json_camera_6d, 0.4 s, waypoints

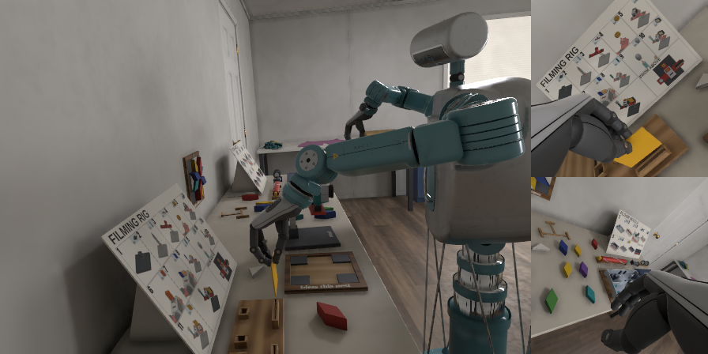R 368 -139 1416, 8 98 19, -54 -12 83, 31, tips 15 24 124, 24 69 126, 7 70 125. L 15 172 734, 9 98 19, 100 -8 -6, 0, tips 15 -41 124, 25 -53 126, 6 -54 125. Base. Camera 454, -8 -98 -19
{"right": {"position": [0.368, -0.139, 1.416], "rotation": [-0.838, 0.169, -0.518, -0.539, -0.119, 0.833], "gripper": 0.031, "thumb": [0.015, 0.024, 0.124], "index": [0.024, 0.069, 0.126], "middle": [0.007, 0.070, 0.125]}, "left": {"position": [0.015, 0.172, 0.734], "rotation": [0.042, -0.191, 0.981, 0.995, -0.076, -0.058], "gripper": 0.000, "thumb": [0.015, -0.041, 0.124], "index": [0.025, -0.053, 0.126], "middle": [0.006, -0.054, 0.125]}, "base": [0.000, 0.000, 0.000]}

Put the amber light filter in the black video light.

{"right": {"position": [0.368, -0.140, 1.416], "rotation": [-0.838, 0.168, -0.519, -0.540, -0.120, 0.833], "gripper": 0.031, "thumb": [0.014, 0.024, 0.124], "index": [0.024, 0.069, 0.126], "middle": [0.007, 0.070, 0.125]}, "left": {"position": [0.031, 0.039, 0.801], "rotation": [0.042, -0.191, 0.981, 0.996, -0.075, -0.057], "gripper": 0.000, "thumb": [0.017, -0.053, 0.120], "index": [0.023, -0.047, 0.124], "middle": [0.006, -0.049, 0.122]}, "base": [0.000, 0.000, 0.000]}
